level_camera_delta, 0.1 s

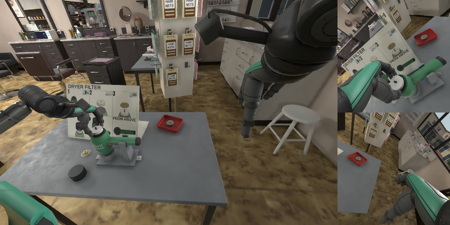R 158 186 239, 0 100 0, 37 0 93, 96, tips 15 -12 123, 21 106 124, 4 106 125, -13 107 122, -28 104 102. L -310 352 394, 0 100 -1, -12 -1 -99, 40, tips 14 -19 125, 24 -75 125, 6 -73 124, -10 -43 56, -22 -42 51. Base. Camera 541, -3 59 81, 100 5 0

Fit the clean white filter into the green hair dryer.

R500500500 L500495500500500500521t500511500i500490500m500486501r500501504l500502503 B500500500
